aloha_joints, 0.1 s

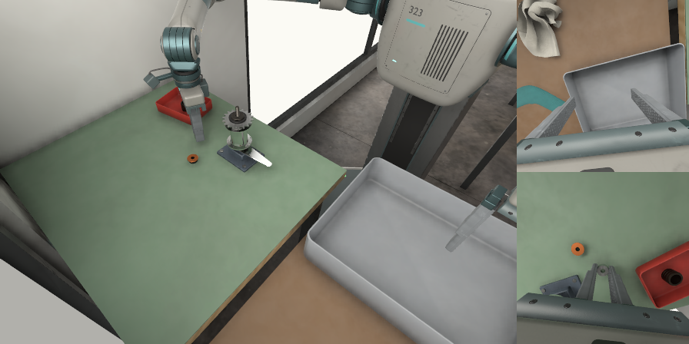R joints 94 52 -98 98 -89 84 -113, 621 -341 886, 1 0 -100, -37 -93 -1, 25. L joints 106 61 -92 110 -79 98 -130, 542 364 1022, 0 0 -100, 0 -100 0, 128. Torso joints 647. Base. Camera 927 256 1459, -44 -49 -75, -74 67 -1
[1.851, 1.061, -1.607, 1.919, -1.371, 1.717, -2.271, 1.00, 1.644, 0.915, -1.717, 1.718, -1.545, 1.466, -1.968, 0.20, 0.647, 0.000, 0.000, 0.000]

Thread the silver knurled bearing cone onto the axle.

[1.849, 1.063, -1.608, 1.920, -1.373, 1.715, -2.271, 1.00, 1.737, 0.903, -1.681, 1.730, -1.469, 1.570, -2.197, 0.00, 0.648, 0.000, 0.000, 0.000]
